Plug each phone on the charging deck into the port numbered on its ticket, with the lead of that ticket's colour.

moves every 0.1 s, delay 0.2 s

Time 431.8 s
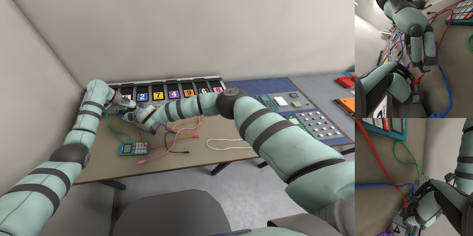C555 R449631346490569571401500486018t514518591i514561591m505536562e542568310 L445639355500600510401501489005t515473591i515449591m506462553e424596279 E491546

R494512509t500501499i500499499 Li502512494
R496510508t499495500i499499500
R499507505t500499500i500498500
R500503502t500501500
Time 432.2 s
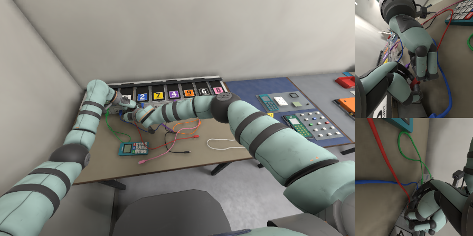C555 R446636350491569571401501486003t515528591i516551591m505536562e537571308 L445639355499600510401501489005t515473590i515449591m506462553e424596279 E491546

Rt500503500
Rt500504500
hold
Rt500504500
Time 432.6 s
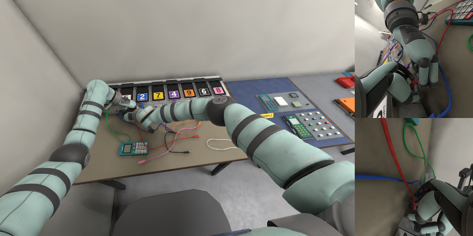C555 R445638351490569571401500486004t515526591i515549591m505536562e535573307 L445639355500600510401501489005t515473590i515449591m506462553e424596279 E491546

Rt500502498i500496498
R501499500t500501500i500500501
R501499501t500502498i500498499
R500498503t501507497i501494497m500500498
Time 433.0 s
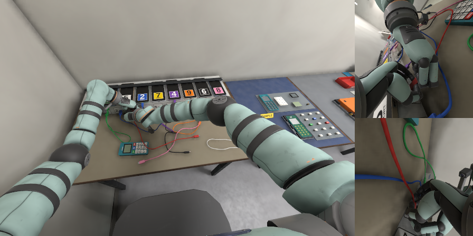C555 R445638351490569571401500486000t515530591i516548591m505536562e535573307 L445639355500600510401501489005t515473590i515449591m506462553e424596279 E491546

R500498505t500500501i500501500m500500501
R501498506 L500498500
R502498508501501500500i499503502
R502498510t498498502i499502502 L501498501
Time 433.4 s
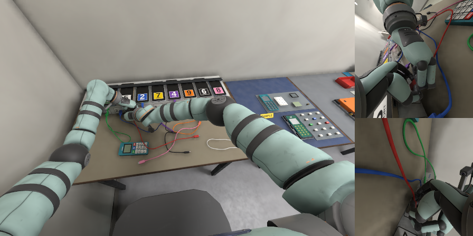C555 R445638353490569571401500486000t516532589i516546590m505536561e534573307 L445639355500600510401501489005t515473590i515449592m506462553e424596279 E491546

R502498511i499503502 L501499502
R502499510t496497502 L501499501
Ri499503503 L501499501
Ri499504504
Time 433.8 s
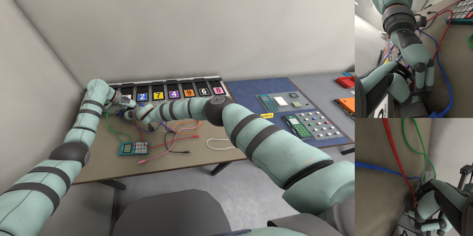C555 R445638355490569572401500487000t517532589i516547590m505536563e533572307 L445638357500600510401501489005t514473591i515449592m506462553e424595281 E491546

Rt497501500i499500501m500500499
R502498507t498505498i500497499m500500497
R502498506t499508496i501494497
R502498505t499508497m500500497 L500499500
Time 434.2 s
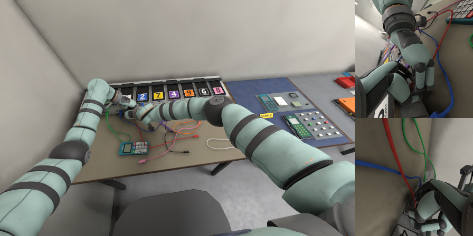C555 R445638355490569572401500487000t517531589i516546590m505536563e533573307 L445638357499600510401501489005t514473591i515449592m506462553e424594281 E491546

Ri501495498m500500497
hold
hold
R501499503t498505498i500497499m500500499
R501499502500500500500t498498500i499504501m500500501
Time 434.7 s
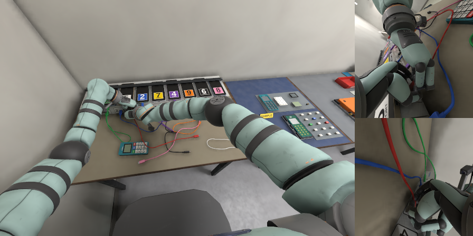C555 R445638355490569572401500487000t517532589i516546589m506536558e533573307 L445638357499600510401501489005t515473590i515449592m506462553e424594281 E491546

R501499501t497489502i498512502m500500504
R500498500t497487501i498514502m500500505
R500495496t497485502i498515502 L500498499
R502492492t497487502i499508501 L500498498
R504487486t499495501i500502501
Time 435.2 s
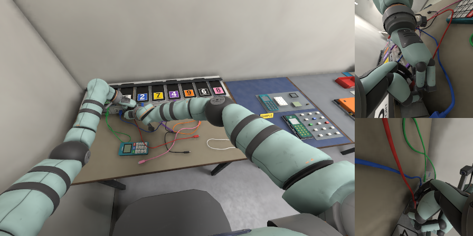C555 R445638355490569572401500486006t516526589i515555591m506536561e533573307 L445638357500600510401501489005t515473591i515449592m506462553e424594280 E491546

R508484482t499500500i500499500
R509485483t500502500
R508488487
R505492492
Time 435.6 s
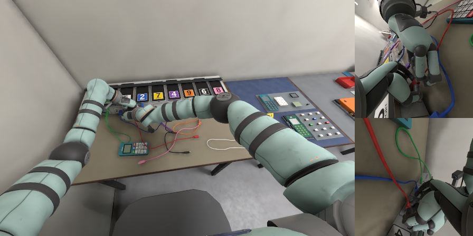C555 R447634349491569572401500487020t513516591i514561592m506536562e539571308 L445638356500600510401501489005t515473590i515449592m506462553e424595280 E491546

hold
hold
hold
hold
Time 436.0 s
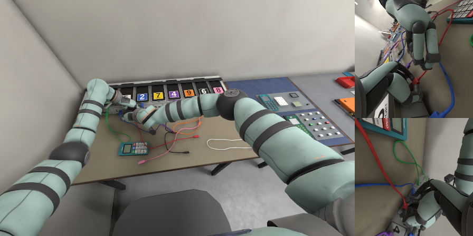C555 R449631346490569572401500487019t514517591i514561591m506536562e542569310 L445638356500600510401501489005t515473590i515449592m506462553e424595280 E491546

R501497497t500502499i500497500e498494501 Lt501491496i502509494
R501494495t501504499i501496500e499493502 L500498499t500497499i500503499
R502489491e503494503 Lt500501500i500499500
R504486486t500501500i500499500e507494503 Lt500502500i500499500
R507480479t500504499i500495498m500500498 Lt500503500i500498500
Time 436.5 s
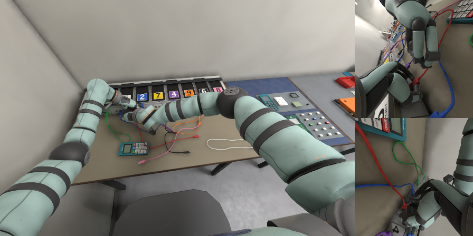C555 R449630345490569572401500487016t514519590i514559591m506536562e542568310 L445638356499600510401501489005t515473590i515448592m506462553e424595280 E491546

R509474473499500500500t500501500i499500500m499500500 Lt500503500i500498500
R514471468t500503499i500496499m500500499 L501496498t499505500i499495500m500500501
R518470466499502500500t500500501i500502501m500500501 L501493498m500501505
R524475470498508500500 L501488496m500502506
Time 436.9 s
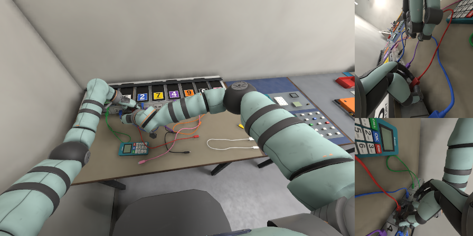C555 R451622336490569571401500486011t514522590i515555590m505536561e547564312 L445638356500600510401501489009t515475590i515446592m506462553e424595280 E491546

R531481476495514499500t500499501e515495502 L502483493t500501500m500501506
R540490485492521500500e518500501 L503476488m500500505
R546497492491527501500e521507499 L503470483i500500499
R551502497490531501500e523512497 L503465476502500500500m500500503
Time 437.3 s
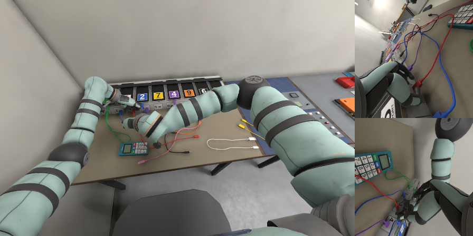C555 R462612323498572569400500497011t514523591i515557591m505536562e554561313 L445634355499600510401501489014t514479590i514442592m506464558e423596279 E491546

R553503500489533502500e526512496 L503462470504500501500e488514482
R555505501490533504500e529511495 L502464464510500501500
R555505502490534505500e532509493 L501466459516499502500
R555505501491534506500e534507492 L500469453523499502500
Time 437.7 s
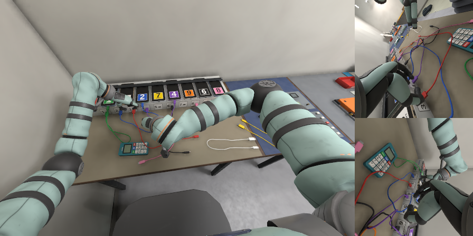C555 R484612321523582553408500540012t514522591i515557591m505536562e565565312 L446620346498599514401500488014t514479590i514442591m506464562e418601272 E491546

R555505501492534507500e536504490 L498473451528500503500
R555506501493533508500e538502488 L497478454528500504500
R554507501495532509500 L498481461525500504500
R546511501496527508500 L498487472518499503500
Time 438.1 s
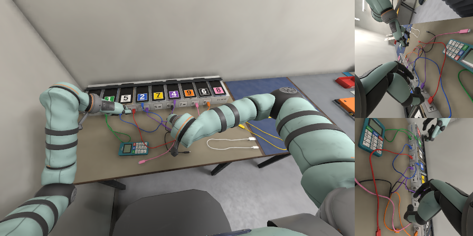C555 R508615321533591526438500579012t514522591i515557591m505536562e580568309 L445606328494589546401500487014t514479590i514442591m505464562e414613253 E491546

R536513502497521506500 L498491483511499501500
R523518501498514503500 L499495492505500500500e509505490
R512522500500508501500 Le506502498
R505522499
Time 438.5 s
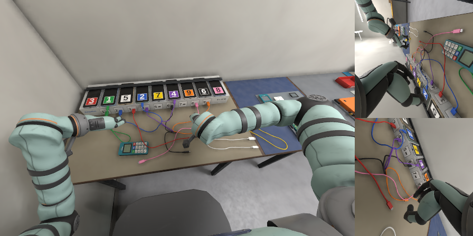C555 R527620321528596508474500596012t514522591i515557591m505536562e595568302 L444600316490572569401500486014t514479590i514442591m505464562e418621238 E491546

R501519499500501500500 L500499499
R500513499
R500507499
R500503498
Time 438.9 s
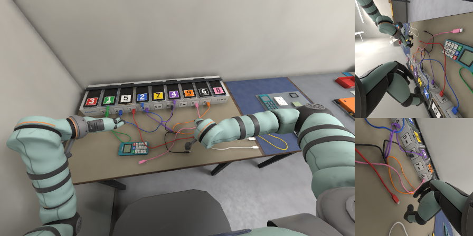C555 R530630321528596505481500598012t514522591i515557591m505536562e596574299 L444600315491571570401501486014t514479590i514442591m505464562e420621237 E491546

hold
hold
hold
hold
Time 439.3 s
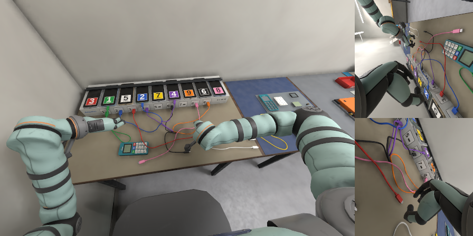C555 R530632321528596505481500598012t514522591i515557591m505536562e596575298 L444600315491571570401500486014t514479590i514442591m505464562e420621237 E491546

hold
R499498500
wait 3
R499502499
R497507500
R494512501500499500500
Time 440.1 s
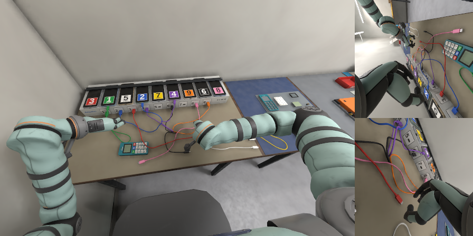C555 R530632321528596505481500598012t514522591i515557591m505536562e596575299 L444600315491571570401501486014t514479590i514442591m505464562e420621237 E491546

R493515501500498500500
R495515501
R497512500
R499509499
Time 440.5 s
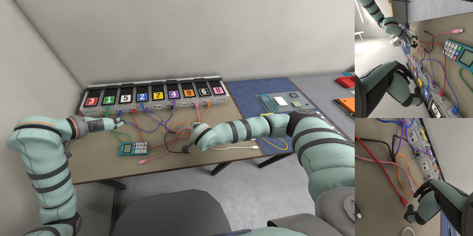C555 R528638322528596505479500598012t514522591i515557591m505536562e594578298 L444600315491571570401500486014t514479590i514442591m505464562e420621237 E491546

R500508499
R500506499
R500503499
R500502499
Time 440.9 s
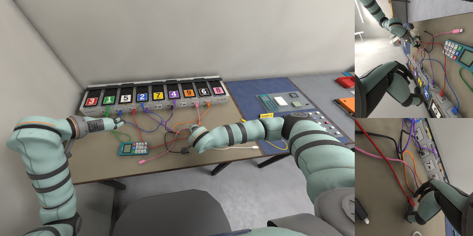C555 R527643322528596506479500598012t514522591i515557591m505536562e592581298 L444600315491571570401500486014t514479590i514442591m505464562e420621237 E491546

Re499498502
hold
Ri500500501
Rt501502500i500498501
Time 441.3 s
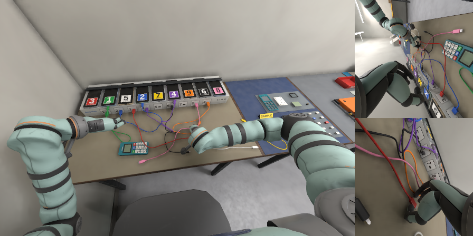C555 R527643323528596506479500598012t514522590i514557591m505536562e592581298 L444600316491571570401500486014t514479590i514442591m505464562e420621238 E491546

Rt501505500i500496501
hold
hold
Ri500496501
hold
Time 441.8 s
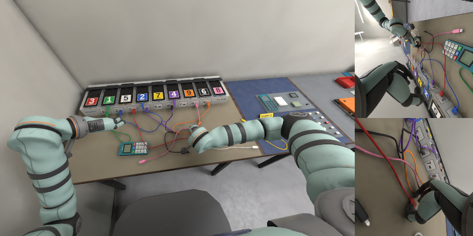C555 R527643323527596506479500598008t514525590i515555591m505536562e592581298 L444600316491571570401501486014t514479590i514442591m505464562e420621238 E491546

Rt500496501
Rt500496500i501495500
hold
hold
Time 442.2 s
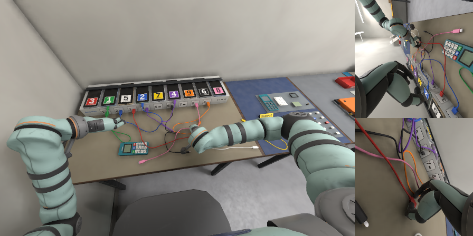C555 R527643323527596506479500598006t515527590i515555591m505536562e592581298 L444600315491571570401501486014t514479590i514442591m505464562e420621237 E491546

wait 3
Rt500502500i500499500
Rt500505499i500496499m500500498
Rt500507497i501493497m500500497
Rt500507498
R501500498t501505498i501494498m500500497
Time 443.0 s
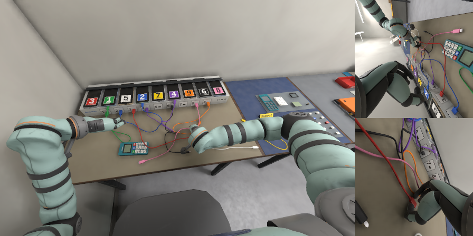C555 R527643323527596506479500598008t514525590i515554591m505536562e592581298 L444600315491571570401501486014t514479590i514442591m505464562e420621237 E491546

R500497498m500500497
R500492498
R499485499i501495499m500500497
R498476500t500501500i500497500
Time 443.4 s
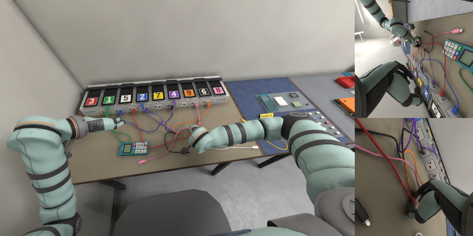C555 R527643322528596506479500598002t515529589i515551590m505537558e592581298 L444600315491571570401501486014t514479590i514442591m505464562e420621237 E491546

R496469501i500498500m500500498
R492463503t500501500m500501498e495482511
R487460505t500502500i500497500m500501499e490479514
R484463506e486481514
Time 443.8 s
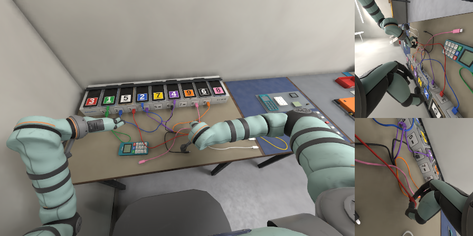C555 R526634323527596506479500598002t515528589i515550591m506537555e592577300 L444600315491571570401500486014t514479590i514442591m505464562e420621237 E491546

R483469507500500500500
R486478506t500504499i501497499
R489486504
R494493501
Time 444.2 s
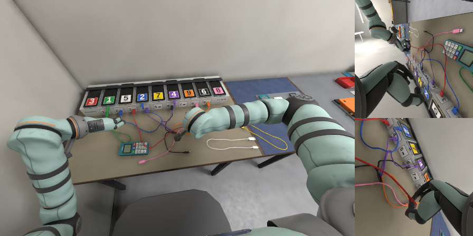C555 R520619326527596506479500598003t515528590i515549592m505537554e587569306 L444600315491571570401501486014t514479590i514442591m505464562e420621237 E491546

hold
hold
hold
hold
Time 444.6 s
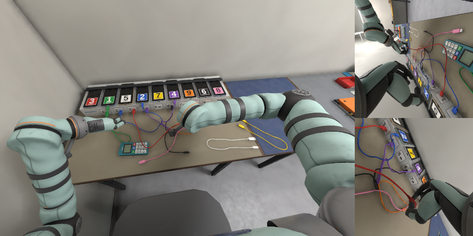C555 R517616327527596506479500598002t515528590i516549592m505537554e584567307 L444600315491571570401501486014t514479590i514442591m505464562e420621237 E491546

hold
R501499499
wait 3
B500500503
B501499512
B502497524
B502496537
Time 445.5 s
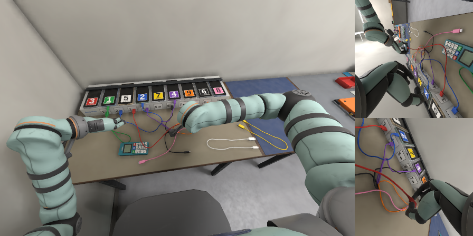C555 R517616327527596506479500598002t515528590i516549592m505537554e584567307 L444600315491571570401500486014t514479590i514442591m505464562e420621237 E491546

B503496548
B503495558
B504494565
B504493571
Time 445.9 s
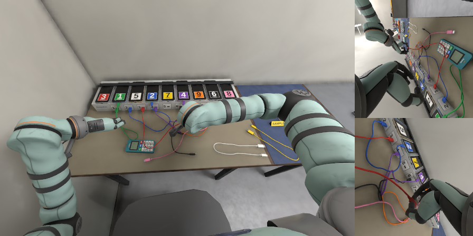C555 R517616327527596506479500598002t515528590i516549592m505537554e584567307 L444600315491571570401500486014t514479590i514442591m505464562e420621237 E491546

B505493574
B505493575
B505493573
B504494570
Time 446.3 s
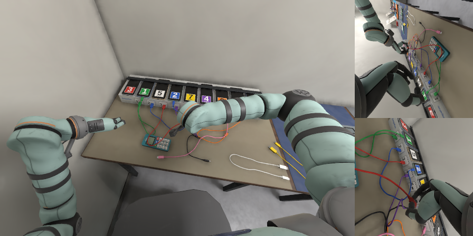C555 R517616327528596506479500598002t515529590i516549592m505537554e584567307 L444600315491571570401501486014t514479590i514442591m505464562e420621237 E491546

B504494564
B504495556
B503496546
B502497535
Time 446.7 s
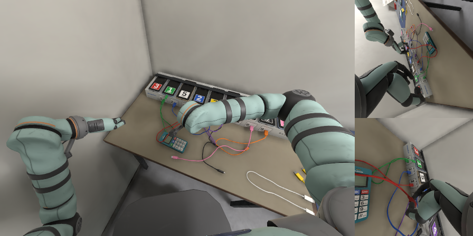C555 R517616327528596506479500598002t515529590i516549592m505537554e584567307 L444600315491571570401501486014t514479590i514442591m505464562e420621237 E491546

B501497523
B500499510
hold
hold
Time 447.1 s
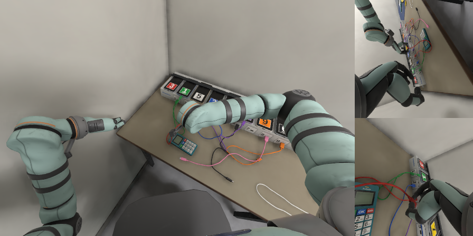C555 R517616327528596506479500598002t515529590i516549592m505537554e584567307 L444600315491571570401501486014t514479590i514442591m505464562e420621237 E491546

hold
Rt502503499i500496498
hold
hold
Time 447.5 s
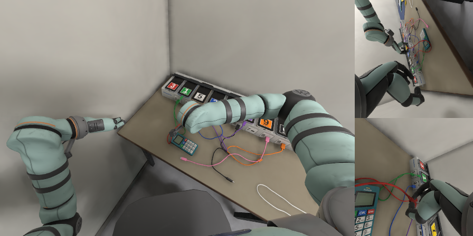C555 R517616327528596506479500598002t515529590i516549592m505537554e584567307 L444600315491571570401501486014t514479590i514442591m505464562e420621237 E491546

hold
hold
hold
hold
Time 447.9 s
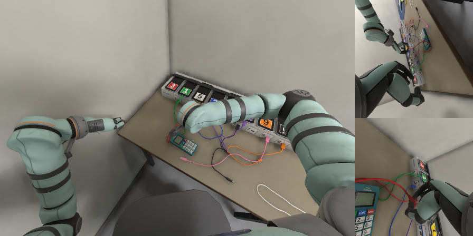C555 R517616327527596506479500598002t516528590i515549592m505537554e584567307 L444600315491571570401501486014t514479590i514442591m505464562e420621237 E491546

hold
R496499503500497500500 L503499503500502501500t500503500i500498500
R492499509500494500500 L507500508500504503500
R485500517500490500500 L512501515501507506500
R479501524501485500500 L517502522501511508500
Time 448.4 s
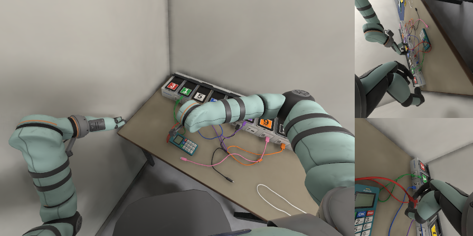C555 R516616329527596506476500597002t516528590i515549592m505537554e584568307 L445600317491571570401499488015t514480590i514441591m505464562e420621238 E491546

R474501531501481500500t500504498 L521503528502513509500i500499500e508492529
R470501535501478501500t500505498i501496498 L523504531503515510500e513491530
R469501537501477501500t500506497i501495497m500500499 L525504532505516511500e512490529
R468501537501477501500t500507497i501494497 L525504532506515510500e501486527
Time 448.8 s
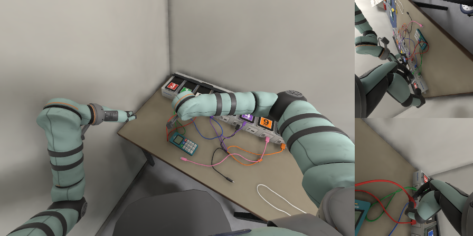C555 R506617340526596512454501589002t516528590i515549592m505537554e581569308 L453602327495568573401487505018t514482590i514440591m505464562e421618248 E491546

R468501537501477501500i501493496 L524504532507515509500e501486526
R469501537501478501500t500508497 L523504532508516509500e508487524
R473502535501480501500 L525504532509516508500e504485524
R478503533501483502500 L524504532510515506500e504484522
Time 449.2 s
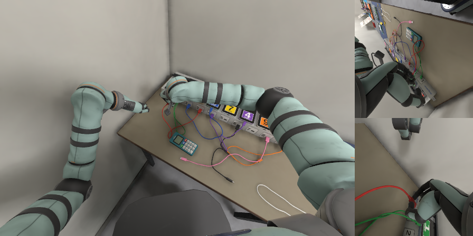C555 R492618357520596520427501568002t515528590i515549592m506537553e572568310 L464604342503562579408471526018t514482590i514439591m505464562e424613260 E491546

R486505529501488501500t501508496 L522506531509513505500e507486520
R492506526501493501500 L520508530508512504500e505484519
R498507521 L516512528507509502500e506486517
R501506516 L512514526505506501500e506487515
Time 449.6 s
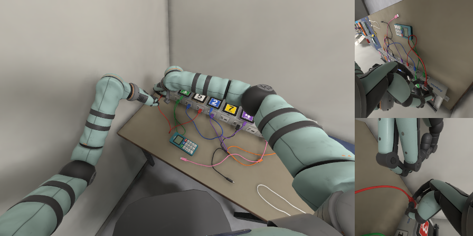C555 R484621372515596524414500551002t515529590i515549592m506537553e561567312 L475607357515552584419458540018t514482590i514439591m505464562e427606270 E491546

R502505510 L509515522e504488513
R501502506 L505514517e505490510
R501500502t500506497i501495497m500500499 L503510512e504492507
Rt500503498i501497498 L502506507e502493506
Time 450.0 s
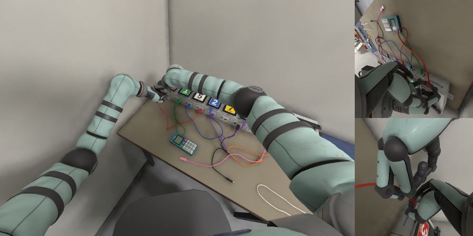C555 R484624378513596524413499550002t515529590i515549592m506537553e555569311 L480614368521548585423455544018t514482590i514439591m505464562e429600276 E491546

Rm500500501
L500500499
L500499499
R500498498500499500500
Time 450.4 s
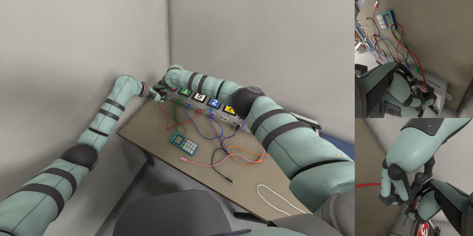C555 R484624379513596525413499550002t515528590i516549591m506537553e554569311 L480617371521548585423455544018t514482590i514439591m505464562e429598279 E491546

hold
hold
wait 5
R505500500
R510502502500501500500
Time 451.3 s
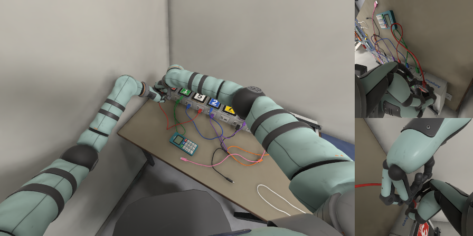C555 R484624379513596525413499549002t515528590i516549591m505537554e554569311 L480617371521548585423455544018t514482590i514439591m505464562e429598279 E491546

R513503503 L501499499
R513502504 L501499500
R509502504 L502500502
R504501503 L503500503499499501500
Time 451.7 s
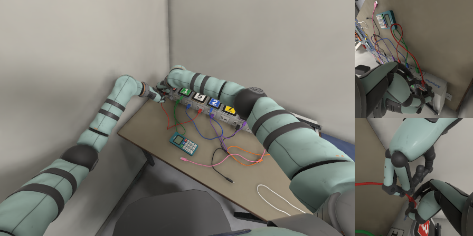C555 R487626380513596525413499550002t515528590i516549591m505537554e556570311 L480617371521548585423455544018t514482590i514439591m505464562e429598279 E491546

R502500502 L503501504
R501499501500499500500 L503501504499499501500e502491508
R501499499500493500500 L503502504498499501500e500489508
R501498499501491500500 L502501504498499501500e502489508
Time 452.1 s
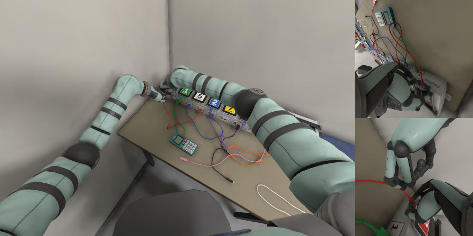C555 R490627382513596525413499550002t515528590i516549591m505537554e556570311 L481618373520549585423455544018t514482590i514439591m505464562e431596280 E491546

R501498499500506500500 L503501504e505491507
R501498499500520500500 L503501504499499501500
R501498499501506500500 L501501502
R501498499501486500500 L501499500
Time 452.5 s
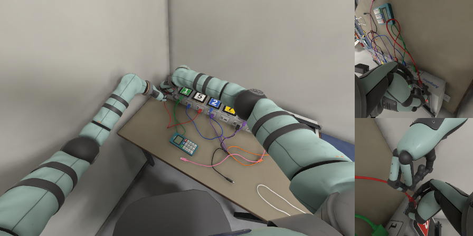C555 R490627383513596525412499548002t515528590i516549591m505537554e556570311 L483620375518551584423455544018t514482590i514439591m505464562e431593283 E491546

R502498499500489500500t501504499i500496498
R502498500500500500500i500495498
R501498500500503500500t501506498m500500499
R501498499500502500500i501494498
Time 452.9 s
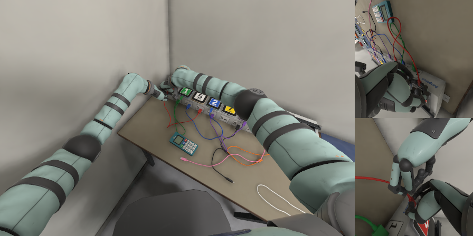C555 R490627383512596525411499546002t515528590i516549591m505537554e556570311 L483621376517552584423454544018t514482590i514439591m505464562e433592284 E491546

Rt500507497i501493497
Rt500508497i502492496
hold
R500498498 L499498498
